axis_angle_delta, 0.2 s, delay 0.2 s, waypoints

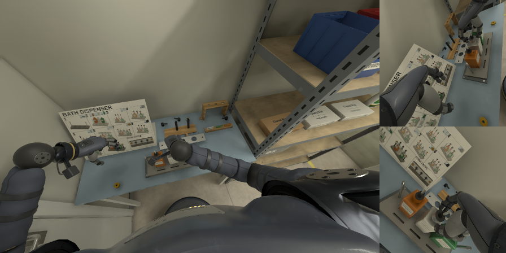R 404 6 140, 0 -1 -100, 98 21 0, 38, tips 15 20 125, 24 73 126, 6 73 125, -10 40 66, -21 39 60. L 411 274 216, 0 0 -100, -71 71 0, 62, tips 15 -8 125, 24 -85 125, 6 -85 125, -10 -40 66, -21 -39 60. Base. Camera 121 -18 737, 56 -13 -82, -23 -97 0

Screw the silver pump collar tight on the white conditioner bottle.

right position: 0.0 0.2 0.1; rotation: 0.14 -0.02 0.99 3.9; gripper: 0.8; thumb: 0.2 1.9 -0.4; index: -0.1 -1.2 -0.2; middle: 0.0 -1.0 -0.2; ring: 0.0 0.0 -0.2; little: 0.0 0.0 -0.2
left position: 0.0 0.0 0.0; rotation: -0.42 0.29 0.86 0.5; gripper: 6.2; thumb: 0.0 0.0 0.0; index: 0.0 -0.1 0.0; middle: 0.0 0.0 0.0; ring: 0.0 0.0 -0.1; little: 0.0 0.0 -0.1
base: 0.0 0.0 0.0
